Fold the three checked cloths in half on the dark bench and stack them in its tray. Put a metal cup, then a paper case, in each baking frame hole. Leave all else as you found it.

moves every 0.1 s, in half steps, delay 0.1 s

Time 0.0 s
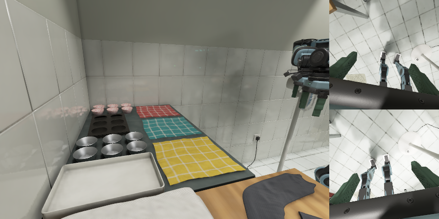C518 R704551475501600499534500594110e740473539 L656549406500600500534500594110e671487331

hold
B504500503
B513501509
B525502518
B538502526
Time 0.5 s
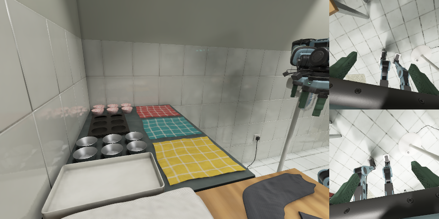C518 R698551475500600499532500595110e732473540 L652548404500600500531500595110e668487329

B549503534
B557504539
B561505543
B563505544
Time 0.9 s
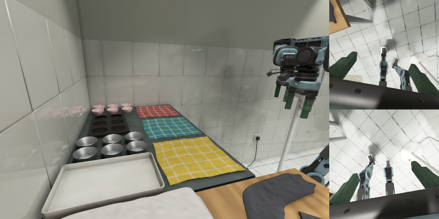C518 R668551473501600499521500598110e695473541 L630548397500600500520500598110e655487324

B562505544
B558505541
B552504537
B544503531
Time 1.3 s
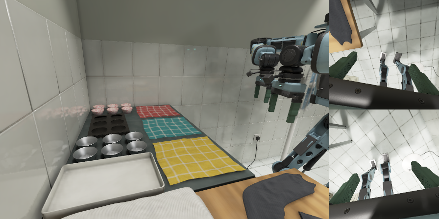C518 R636552466501600500508500600110e655473537 L608549385500600500508500600110e643487317

B533502524
B520502515
B508501506
hold
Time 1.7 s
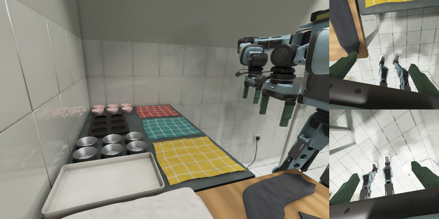C518 R624552461501600500503500600110e639473533 L600549380501600500503500600110e638487313

hold
hold
hold
hold
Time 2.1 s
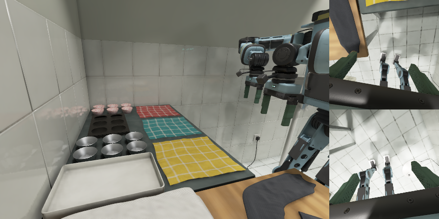C518 R625551462501600500503500600110e640473534 L601549380500600500503500600110e638487314

hold
hold
hold
B506497503
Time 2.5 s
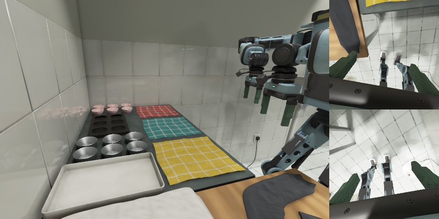C518 R625551462501600500503500600110e640473534 L601548380500600500503500600110e638487314

B516493508
B528488514
B538484519
B547480524
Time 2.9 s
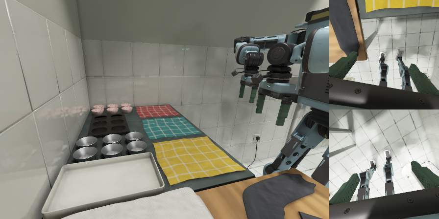C518 R614551463501600500500500600110e625473536 L593548381500600500499500600110e632487316

B554478527
B558476529
B559476530
B559476530
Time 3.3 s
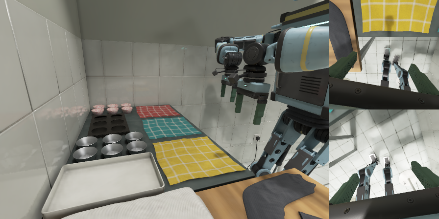C518 R586551466501600500491500600110e591473539 L572548382500600500490500600110e617487320

B556477529
B551479526
B543482522
B534485518
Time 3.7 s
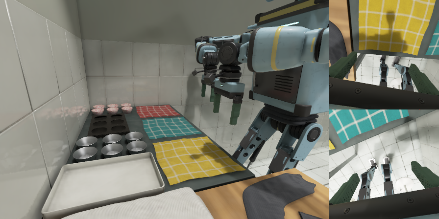C518 R560552466501600500483500599110e560473539 L553549381501600500483500598110e603487323

B524489513
B513495507
hold
hold
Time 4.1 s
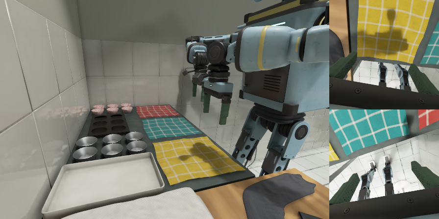C518 R552552465501600500481500598110e551473538 L547549380501600500480500598110e599487324

hold
hold
hold
hold
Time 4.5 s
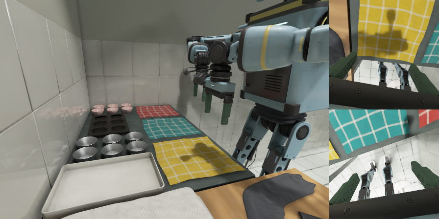C518 R553551465501600500481500598110e551473538 L548548380500600500480500598110e600487324

hold
hold
hold
hold
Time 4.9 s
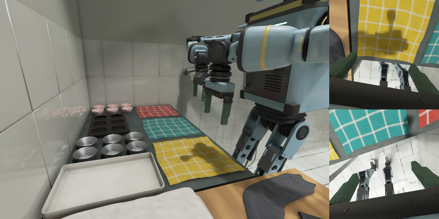C518 R553551465501600500481500598110e551473538 L548548380500600500480500598110e600487324

R500498500 L500498500
hold
R500498500e493506502 L500498500e495506494
Re489512503 L500498500e492512491
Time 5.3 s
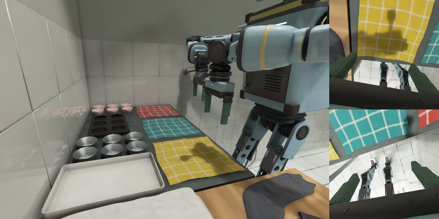C518 R553551465501600500481500598110e551473539 L548548380500600500480500598110e599486324

R500500500e484516504 Le489516488
Re484512504 Le489514486
Re482520505 Le487520488
Re482524505 L498496499e487524488
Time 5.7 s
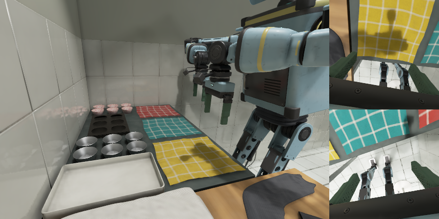C518 R553551465501600500481500598110e547477540 L548548380500600500480500598110e597491321

Re480524505 Le485528487
Re480526503 Le485530487
R500498500e480530503 Le484532489
R501496498e483528501 L500496500e484530489
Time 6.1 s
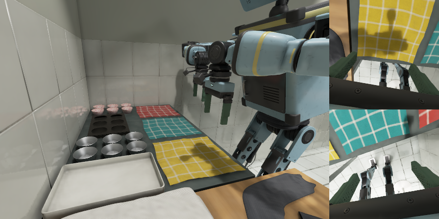C518 R553551465501600500481500598110e543484540 L548548380500600500480500598110e593497319

Re483528501 Le484532491
Re485528502 Le483534493
Re487528500 Le485532495
Re489526501 Le487528496
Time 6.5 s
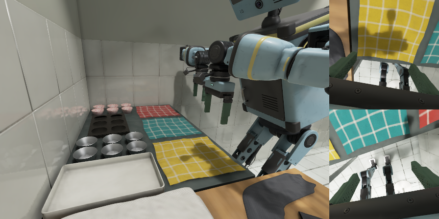C518 R553551465501600500481500598110e540490541 L548548380500600500480500598110e590505317

Re490524499 L500500500e487526496
Re490526499 Le486530498
R502500501e492524500 Le486530498
Re492522498 L500500500e485528500
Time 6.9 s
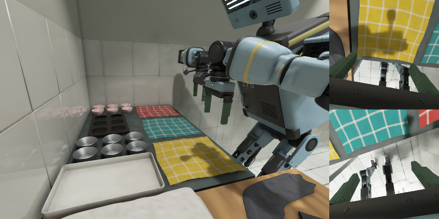C518 R553551465500600500480500598110e538495540 L548548380500600500480500598110e587511317

Re492524498 Le485528500
R501500498e494524498 Le487526500
Re494520498 Le489522501
Re496518499 Le489520501
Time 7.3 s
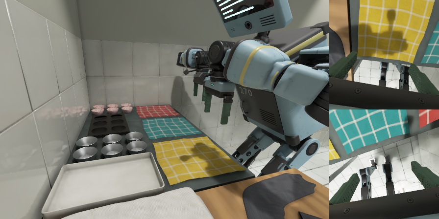C518 R553551465500600500480500598110e537500540 L548548380500600500480500598110e584516317

Re496520499 L500502500e489522501
Re496520499 Le489522503
Re498516499 Le491518502
R500502500e498512499 L500502500e493512502
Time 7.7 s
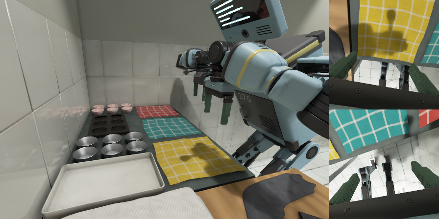C518 R553551465500600500480500598110e536504539 L548548380500600500480500598110e582521317

Re498510499 Le496510501
Re500508500 Le495508503
hold
hold
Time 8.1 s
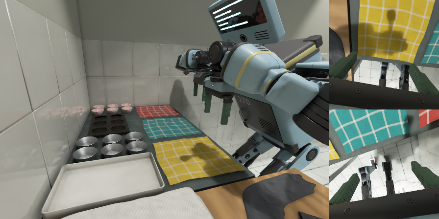C518 R553551465500600500481500598110e536505539 L548548380500600500480500598110e581522317

hold
hold
hold
hold
R499502483 L490502499
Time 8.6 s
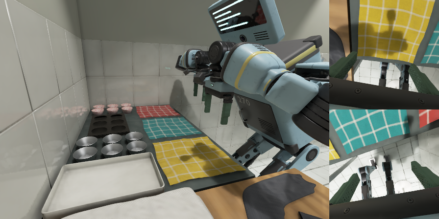C518 R553551465500600500480500598110e536505539 L548548380500600500480500598110e581522317

R499504466500500500495 L478504498500500500495e498490501
R497506453 L470506495e497478503
R497506445500498500491 L464508494500498500493e497478503
R498506435 L460508494e494478507
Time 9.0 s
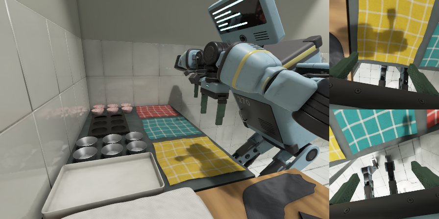C518 R553552456500600500480500598110e532505529 L542549379500600500479500598101e581519318

R498508429500498500487 L456510493500498500495e494474507
R498508420 L452514494e491476510
R500510415498500499494 L448516493500498500495e488484511
R502514409498498499500 L448518491e486496513
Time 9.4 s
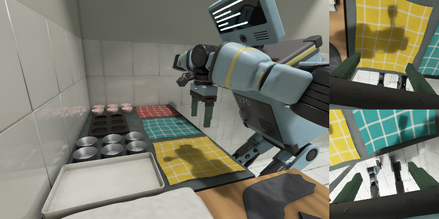C518 R552554439501600500479500598091e529504512 L532552378501600500478501598091e578514320

R502518407500498500494 L448520493499498502494e483502516
R502518407499498502500 L450524494
R504522409498498501494 L452528494501498502494
R504528414498498499500 L456532493
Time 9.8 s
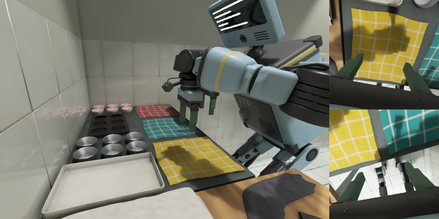C518 R553558419501600500477500597079e529506492 L521557376500600500477500597079e575516324

R506528416500498500495 L458532494500498500495
R506530423499496502500e519514428 L464534496
R506534431498496501494e521512435 L470538495500498500494
R505536439 L474540497499498502500
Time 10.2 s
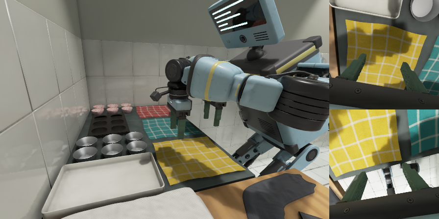C518 R554564402501600500475500597068e533509476 L513565375501600500476500597068e571519327

R505536447499498502495 L476538497499498502495
R504540457 L482540499500498500500
R504538464498498499497 L486536498500498500497
R504536472498498499500 L490536499500498500500
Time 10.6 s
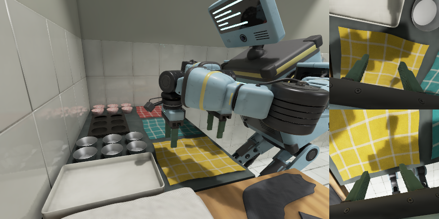C518 R555572392501600500474500597060e537514466 L509573375501600500474500597060e570523329

R502536480499498502497 L494534500499498502497
R502532486e506528487 L496530499
R503528490e502538492 L498528499
R502524494 L498522499
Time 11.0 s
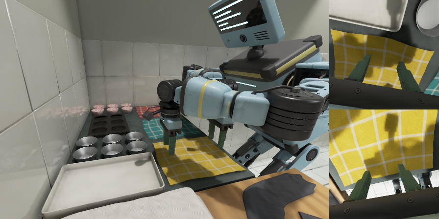C518 R556580388500600500473500596057e538521463 L508580375500600500473500596057e569527330

R501520496500498500500 L498516499500498500500
R501510498 L498508499
R501504498500500500497 L500504500502500501497
hold
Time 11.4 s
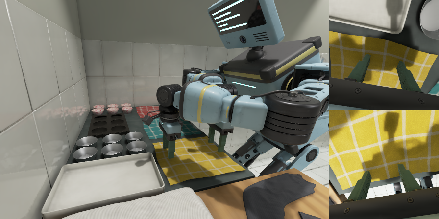C518 R556582388500600500473500596056e539523462 L507582375500600500473500596054e569528330

L500500500500500500500
hold
hold
R500502500 L500504500
R499506502 L500506500
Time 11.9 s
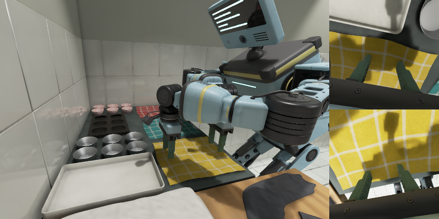C518 R556582387500600500473500596054e539523462 L507582375500600500473500596054e569528330

R499510502 L500510500
R499510502 L500510500
R500512500 L500512500
R500514500 L500514500
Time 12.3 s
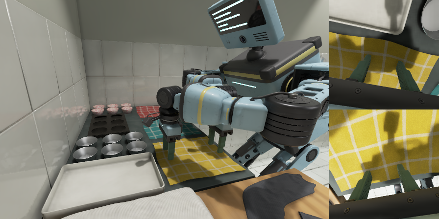C518 R556584388500600500473500596054e539524463 L507584375500600500473500596054e569529330

R501514502 L500516500
R501514502 L500514500
R499514502 L500512500
R500512500 L500512500
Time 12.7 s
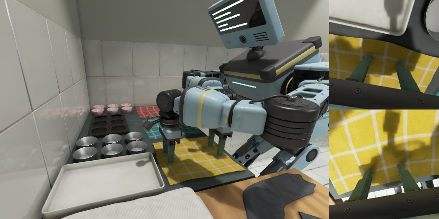C518 R556587388500600500473500596054e539526463 L507587375500600500473500596054e570531330

R500508500 L501510498
R500506500 L501508498
hold
hold
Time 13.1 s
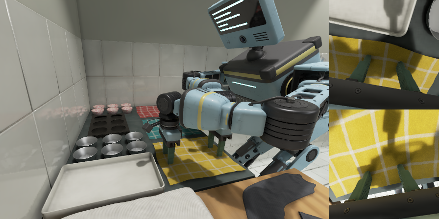C518 R556589388500600500473500596054e539526463 L507589374500600500473500596054e570531330

R500504500500500500494 L500506500501500498494
Le499494502
hold
hold
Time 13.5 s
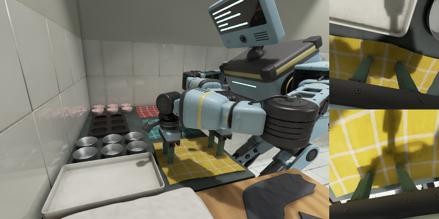C518 R556589388500600500473500596049e539526463 L507589374500600500472500596049e569530330

hold
R500504500501500498494 L500506500500500500494
hold
R500504500500500500500
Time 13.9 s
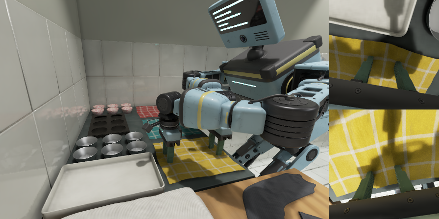C518 R556589388501600500473500596044e539526463 L507589374500600500473500596044e569530330

hold
R500504500500500500494 L500506500500500500493
hold
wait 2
R500504500500500500493 L501506498500500500494
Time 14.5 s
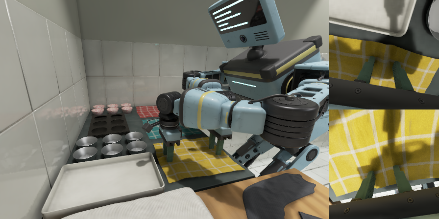C518 R556589388501600500473500596039e539526463 L507589375500600500473500596038e569530330

hold
hold
hold
R500504500500500500494 L500506500501500498494
hold
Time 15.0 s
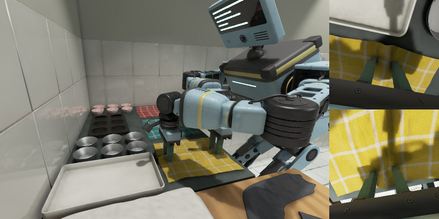C518 R556589388500600500473500596032e539526463 L507589374500600500473500596033e570530330

hold
hold
R500504500500500500494 L500506500500500500493
hold
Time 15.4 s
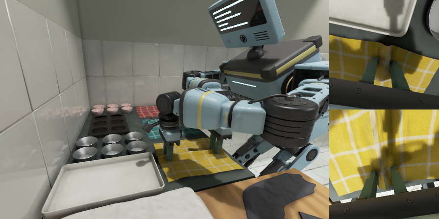C518 R556589388500600500473500596022e539526463 L507589375500600500473500596022e569530330

hold
hold
R500504500500500500493 L501506498500500500494
hold
hold
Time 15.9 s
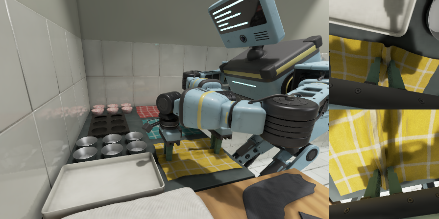C518 R556589388500600500473500596016e539526463 L507589375500600500473500596017e569530330

hold
R498504499500500500494 L501506498500500500493
hold
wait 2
R500504500500500500497 L500506500501500498497
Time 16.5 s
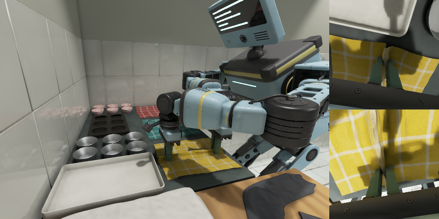C518 R556589388500600500473500596011e539526463 L507589374500600500473500596010e570530330

hold
L500506500500500500500
hold
R500504500500500500495
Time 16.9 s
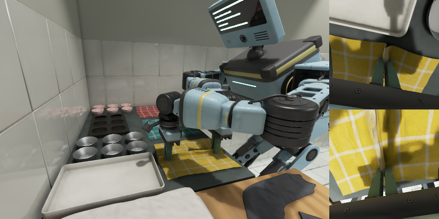C518 R556589388500600500473501596006e539526463 L507589374500600500473500596005e570530330

hold
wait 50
R500498500 L500498500
R500490500 L500490500
R500478500 L500480500500500500495
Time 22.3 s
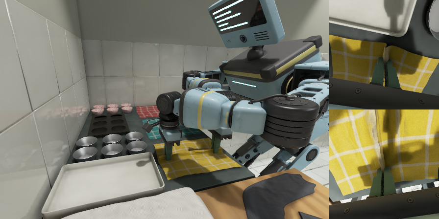C518 R556588388500600500473500596002e538526463 L507588374500600500473500596004e569530330

R499472502 L500472500
R499468502 L499466502
R499464502 L499464502
R499462504 L499462504
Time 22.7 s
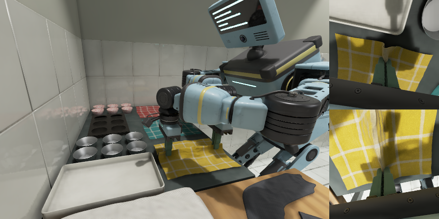C518 R556582388500600499473501596002e538523463 L507582375500600500473500596002e569527330

R498460506 L498460506
R498458506 L498458508
R498458506 L498458508
R498460508e498470508 L498458508
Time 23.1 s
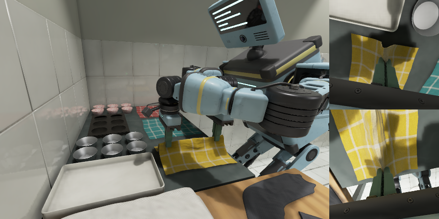C518 R555573390500600499473501596002e537518465 L507573376500600500473500596002e568522331

R499462510e497472510 L497462510
R499464512 L497464512
R496468513501500498500 L497468512
R495470511 L495470511
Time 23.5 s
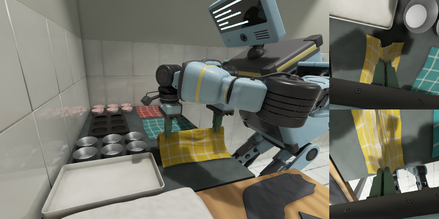C518 R555565392500600499473501596002e537513467 L506565378500600500473500596002e567518333

R497472512 L497472512
R499476510 L497476510
R497480510 L497482510
R498486508 L498486508
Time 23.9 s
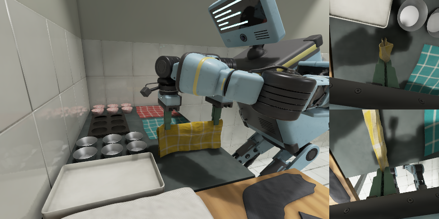C518 R554559394501600499473501596002e536511469 L505559380500600500473500596002e566516335

R498490506 L498488506
R499494504
L499498502
hold
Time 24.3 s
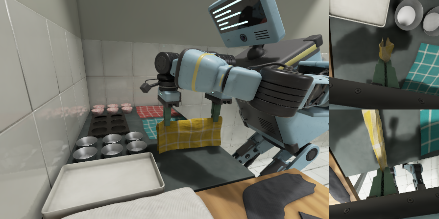C518 R554557395501600500473501596002e536510470 L505557381500600500473500596002e565515336

hold
hold
hold
hold
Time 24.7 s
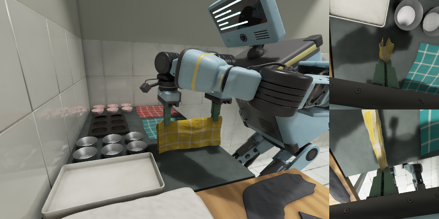C518 R554557395501600500473501596002e536510470 L505557382500600500473500596002e565515336

hold
hold
hold
hold
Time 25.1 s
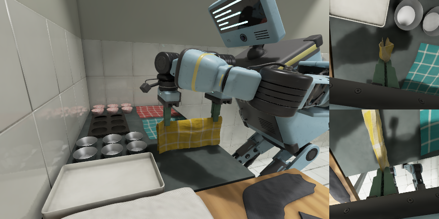C518 R554557395501600500473501596002e536510470 L505557382500600500473500596002e565515336

hold
hold
hold
hold
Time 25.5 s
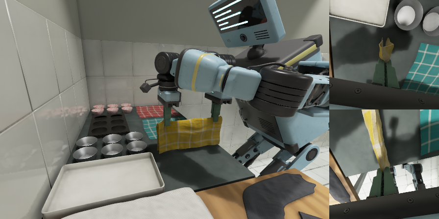C518 R554557395501600500473501596002e536510470 L505557382500600500473500596002e565515336

hold
hold
hold
hold
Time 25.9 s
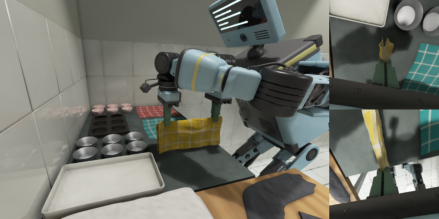C518 R554557395501600500473501596002e536510470 L505557382500600500473500596002e565515336

hold
R499502502 L499502502
R499504504498500499500 L499506504498500499500
R498508506496500499500 L498508506
R497510510494500498500 L497508510496500499500
R497512512494500498500 L497510512496500499500
